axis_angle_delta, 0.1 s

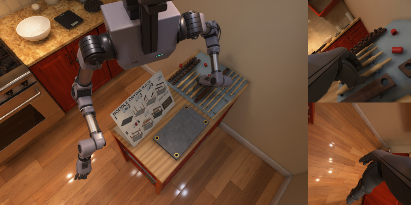R 299 -494 45, -40 -46 -79, 91 -8 -41, 96, tips 15 -12 123, 26 105 124, 5 106 125, -16 106 122, -40 102 103. L 42 421 51, -12 -6 -99, 90 42 -14, 21, tips 15 -29 125, 22 -65 125, 5 -65 125, -11 -40 66, -27 -37 60. Base. Camera 688 -205 1204, -47 19 -86, 36 93 0

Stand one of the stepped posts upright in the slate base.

right position: 0.0 -0.1 0.0
left position: 0.0 -0.1 -1.6; rotation: 0.91 -0.38 -0.18 0.4; gripper: 2.2; thumb: 0.0 0.0 0.0; index: 0.0 0.0 0.0; middle: 0.0 0.0 0.0; ring: 0.0 0.0 0.0; little: 0.0 0.0 0.1
base: 0.0 0.0 0.0
